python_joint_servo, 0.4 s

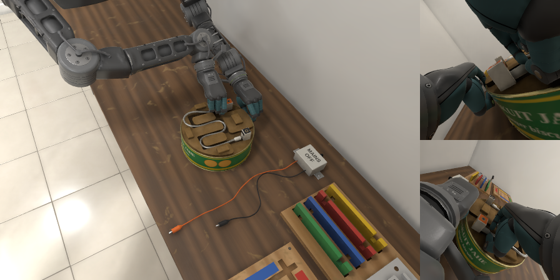R joints 62 -2 -93 82 16 -95 102, 510 118 74, 17 -5 -98, 95 -25 18, 4, tips 17 33 106, 18 61 108, 6 43 74, -10 40 66. L joints -1 18 -15 102 -1 -26 19, 593 197 45, 55 -9 -83, -82 13 -56, 0, tips 17 -40 105, 20 -52 107, 7 -45 63, -10 -43 56. Torso joints 397. Base. Camera 1042 -338 826, -48 38 -79, 60 80 3
right.servo_j([1.079, -0.033, -1.629, 1.438, 0.278, -1.654, 1.776])
right.gripper.move(0.004)
right.move_thumb(0.017, 0.033, 0.106)
right.move_index(0.018, 0.061, 0.108)
right.move_middle(0.006, 0.043, 0.074)
right.move_ring(-0.010, 0.040, 0.066)
left.servo_j([-0.021, 0.316, -0.256, 1.787, -0.012, -0.458, 0.335])
left.gripper.move(0.000)
left.move_thumb(0.017, -0.040, 0.105)
left.move_index(0.020, -0.052, 0.107)
left.move_middle(0.007, -0.045, 0.063)
left.move_ring(-0.010, -0.043, 0.056)
torso.move(0.397)
base.move(0.000, 0.000, 0.000)

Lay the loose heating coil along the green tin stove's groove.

right.servo_j([1.077, -0.020, -1.596, 1.443, 0.326, -1.649, 1.743])
right.move_middle(0.006, 0.043, 0.073)
right.move_ring(-0.010, 0.041, 0.065)
left.servo_j([-0.021, 0.314, -0.257, 1.787, -0.014, -0.458, 0.335])
left.move_thumb(0.018, -0.040, 0.105)
left.move_index(0.020, -0.051, 0.107)
left.move_middle(0.007, -0.045, 0.067)
left.move_ring(-0.010, -0.041, 0.060)
